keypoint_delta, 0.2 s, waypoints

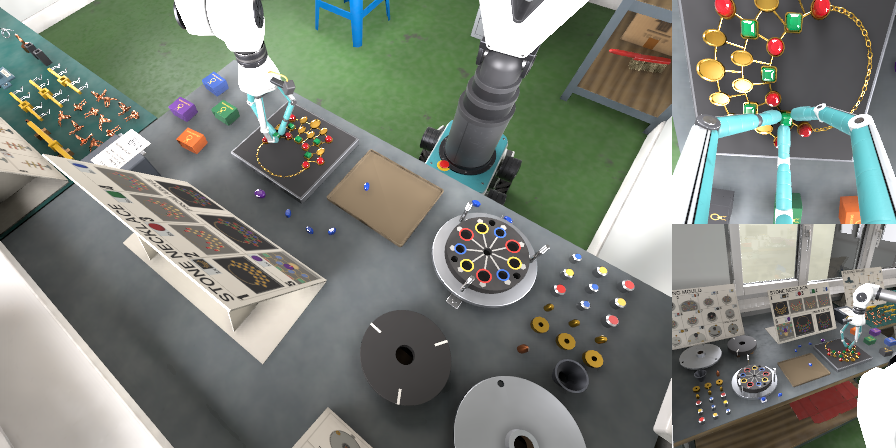R -187 633 585, 0 100 0, -90 0 -43, 12, tips 0 -10 199, 14 8 200, -10 5 199. Base. Camera 668, -6 88 46, 100 7 0

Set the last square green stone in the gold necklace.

R500500500504500502496500498t500499500i501500500m499500500 B500500500
